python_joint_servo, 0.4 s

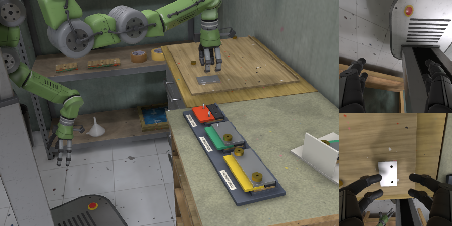R joints -1 7 69 25 135 127 -109, 582 -188 938, 1 0 -100, -43 -90 0, 54, tips 19 -35 135, 18 35 134, -18 35 134, -18 -35 134. L joints -6 -21 -11 79 158 86 -110, 59 189 552, -42 0 -91, 0 -100 0, 126, tips 18 74 147, 18 -74 147, -18 -74 147, -18 74 147. Torso joints 746. Base. Camera -165 -1153 1465, 44 74 -50, 85 -53 -5
right.servo_j([-0.019, 0.129, 1.210, 0.440, 2.355, 2.214, -1.894])
right.gripper.move(0.054)
right.move_thumb(0.019, -0.035, 0.135)
right.move_index(0.018, 0.035, 0.134)
right.move_middle(-0.018, 0.035, 0.134)
right.move_ring(-0.018, -0.035, 0.134)
left.servo_j([-0.101, -0.359, -0.191, 1.379, 2.750, 1.498, -1.928])
left.gripper.move(0.126)
left.move_thumb(0.018, 0.074, 0.147)
left.move_index(0.018, -0.074, 0.147)
left.move_middle(-0.018, -0.074, 0.147)
left.move_ring(-0.018, 0.074, 0.147)
torso.move(0.746)
base.move(0.000, 0.000, 0.000)

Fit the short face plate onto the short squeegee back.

right.servo_j([-0.059, 0.184, 1.147, 0.433, 2.370, 2.190, -1.839])
left.servo_j([-0.102, -0.360, -0.191, 1.379, 2.751, 1.497, -1.926])
